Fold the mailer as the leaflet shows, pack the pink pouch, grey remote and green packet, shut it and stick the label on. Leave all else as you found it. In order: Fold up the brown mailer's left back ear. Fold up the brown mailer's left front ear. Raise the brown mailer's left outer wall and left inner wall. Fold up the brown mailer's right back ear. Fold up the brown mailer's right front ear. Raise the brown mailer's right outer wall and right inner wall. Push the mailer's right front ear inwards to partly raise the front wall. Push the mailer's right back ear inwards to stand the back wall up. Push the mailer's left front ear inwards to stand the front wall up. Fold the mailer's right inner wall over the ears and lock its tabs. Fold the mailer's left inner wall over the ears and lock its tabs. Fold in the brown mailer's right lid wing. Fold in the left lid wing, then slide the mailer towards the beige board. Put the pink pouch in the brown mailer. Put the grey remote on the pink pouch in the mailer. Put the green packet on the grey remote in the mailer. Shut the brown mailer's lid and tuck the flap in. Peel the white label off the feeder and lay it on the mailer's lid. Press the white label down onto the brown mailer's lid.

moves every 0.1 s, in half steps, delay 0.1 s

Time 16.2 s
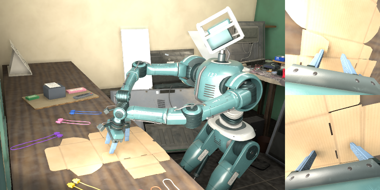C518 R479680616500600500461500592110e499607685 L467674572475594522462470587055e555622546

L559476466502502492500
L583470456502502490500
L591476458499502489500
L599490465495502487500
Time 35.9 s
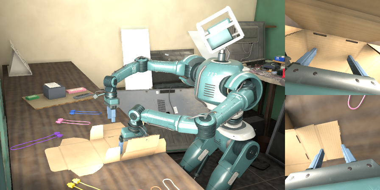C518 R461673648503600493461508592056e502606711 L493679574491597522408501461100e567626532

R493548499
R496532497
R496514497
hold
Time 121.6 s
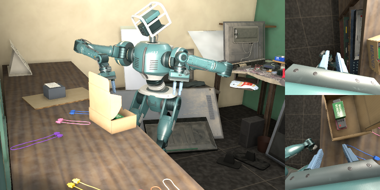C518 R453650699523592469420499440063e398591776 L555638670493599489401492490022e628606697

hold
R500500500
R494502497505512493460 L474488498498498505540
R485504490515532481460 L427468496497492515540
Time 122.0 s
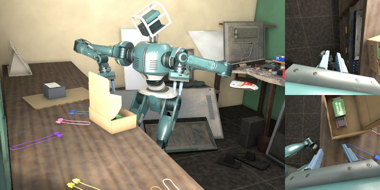C518 R453650699523593470420500440062e398591777 L555638670493599489401492490022e628606697

R476506485523546472460 L392452494493488522540
R474506485525550471460 L384448494493486524533
R476506485525552471461 L384448494494486526500
R478506484525552471500e499508498 L384446494494488526500e422486451
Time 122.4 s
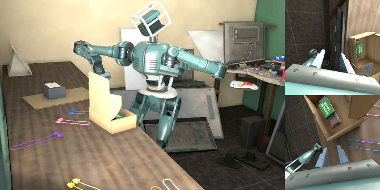C518 R448652697532591476408525471026e397594777 L533628669479596483405476482054e616605685

R477506483525552471500e499506498 L384446494493488524500e418478457
R477504483525550471500 L385448493493488524500
R477506483525550471500 L385446493492488527500
R476504481523552472500 L385446493492486527500
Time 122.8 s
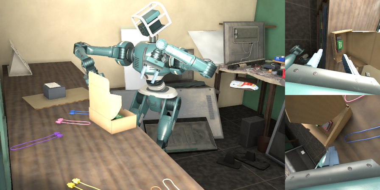C518 R443653693544587478413547514000e397597776 L508617668464590476413458475064e597601675

R476504481523552472500 L385444493494486526500
R476504481525550471500 L385446493493488524500
R476504481525550471500e499506503 L385446493491488525500
R476504481523550472500 L387446492491488525500
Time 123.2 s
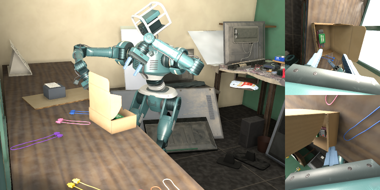C518 R438654689554580474438558553000e397600777 L483605666451581467425442469064e578597671

R474504480523552472500 L387442492494488526500
R474506480525552471500 L387442492494488526500
R475504479525550471500 L386446491491486525500
R475504479525550471500 L386448491491486525500
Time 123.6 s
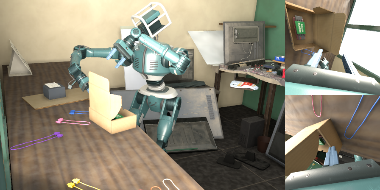C518 R432655685559573466477555580000e396602777 L458593665441569458440428466064e558592673

R474504480525550471500e498506505 L394462484493490524500
R473506478523552472500e498498505 L407490475493494517500
R473506478523552472500e497510506 L425518465496496509500
R473506478525550471500e498518508 L441538461
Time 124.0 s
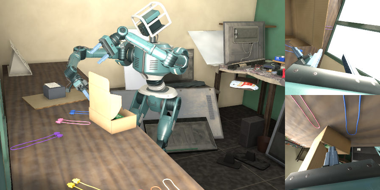C518 R426656681560567456521540589000e396603778 L436588662435558451453419465064e541588678

R474508480525550471500e498516505 L461538469
R479506477525552471500e499514507 L483520482
R483508477525552471500e499510503
R486510478525552471500
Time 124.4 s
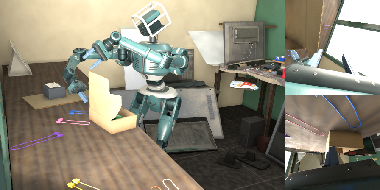C518 R421658676556562445560515579000e396607779 L429593657435558450454418465064e535591680

R495522469520540478500
R509540450510520488500e518530457
R526554438503506496500e527548440
R540558443e531542440
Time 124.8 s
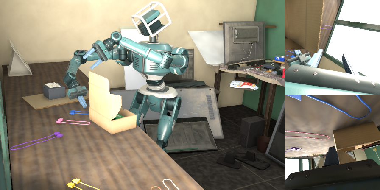C518 R421664668551561440578498563000e397610775 L429593657435557450454418465064e535591680

R542542464
R535518497
R521504514
R510500510
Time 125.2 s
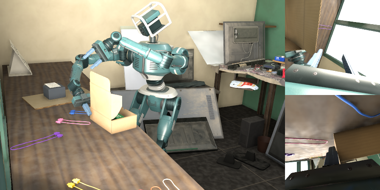C518 R428672663551562440578498563000e401616767 L429593657435558450454418465064e535591680

R504500503
hold
hold
L496508505500506500500
L496518509500510500500
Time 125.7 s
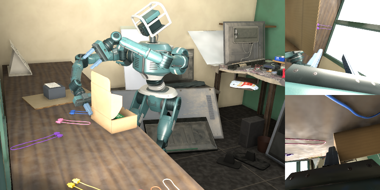C518 R429672663550562439578498563000e401615768 L429593657435558450454418465064e535591680

L497526506
L500528504
L508524507
L517518511
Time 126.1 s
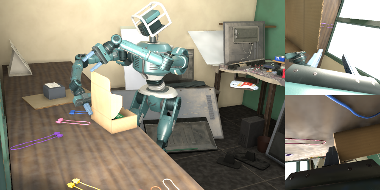C518 R429671663551562440578498563000e401615768 L429598658433557453453418468064e536594679

L521522514502500499500
L522526516
L525532516
L528538519
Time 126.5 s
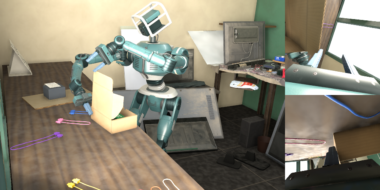C518 R429671664550562439578498563000e401615768 L433599661432556453454417468062e540595677

L528550519
L525558516
L512556510
hold
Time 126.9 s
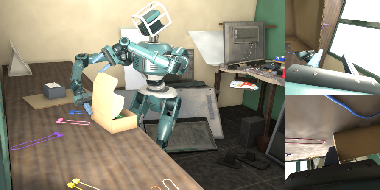C518 R429671664550562439578498563000e401615768 L440603666433557453453418468063e546598674

hold
hold
L503520501
L507534505
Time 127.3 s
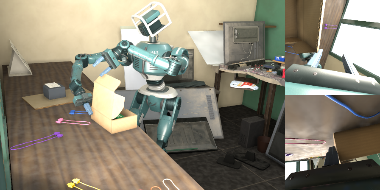C518 R429671664550562440578498563000e401615768 L441606666433557453453418468063e547599674

L507544505
L501546502
L494550497502502499500
L494542497
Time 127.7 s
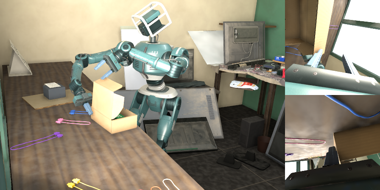C518 R429671664550562439578498563000e401615768 L442612667433557453453418468063e549603673

L512536510
L533534523502500499500
L545542533
L548554535
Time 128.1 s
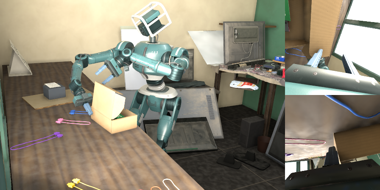C518 R429671663551562440578498563000e401615768 L445619669432557453453418468064e552607672

L545560533
L538560529504500498500
L527558522507500492500
L518552513510500485500
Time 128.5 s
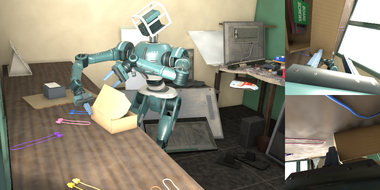C518 R429671663550562439578498563000e401615768 L455629676433557453453418467064e560613671

L507534505508500489500
L500516500504500495500
L499506498
hold
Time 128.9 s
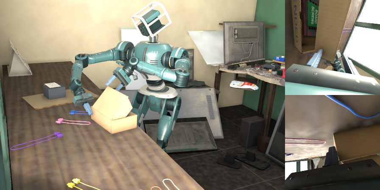C518 R429671663550562439578498563000e401615768 L457636678437564456447423464064e560614671

L499508498500500500476
L503534501503500496500
L506560503507500492500
L506564503508500489500
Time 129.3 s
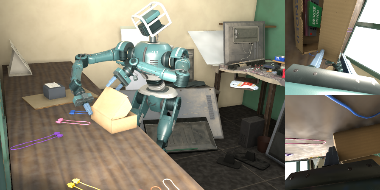C518 R429671663550562439578498563000e401615768 L458639678438565457446424463049e560616671

L503554501507500487500
L500546500510500485500
L503538501511500483500
L505530502511500483500
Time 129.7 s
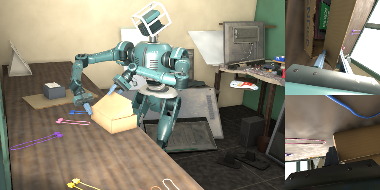C518 R429671663550562439578498563000e401615768 L459649679444573462440432459041e560619672

L508522502513500482500
L508516502514500479500
L508512502512498480500
L505508502509498486500
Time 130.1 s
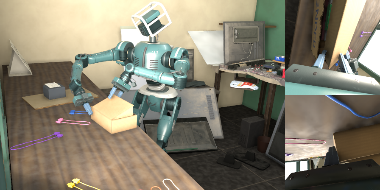C518 R429671663550562440578498563000e401615768 L461654680454583469431444453041e557618672

hold
hold
hold
L507502501509500486539
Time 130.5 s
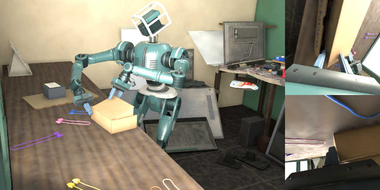C518 R429671663551562440578498563000e401615768 L461655681459587472429450451041e555617672

L514500504517500473500
L513500507520500469500
L512502510521500471500
L515506510516500478500
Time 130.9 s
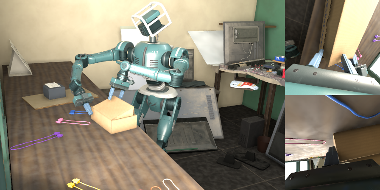C518 R429672663550562440578498563000e401615768 L463655682473594481422466447063e551615673

L517514511510500485500
L517524511506500490500
L515530510503500494500
L511528508503500496500
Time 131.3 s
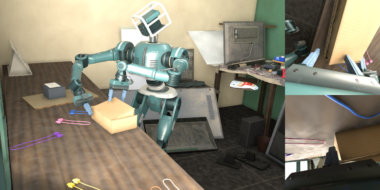C518 R429671663550562440578498563000e401615768 L467657684484598489419481445080e549614674

L505524504
L501522502
L500520500
L500512500
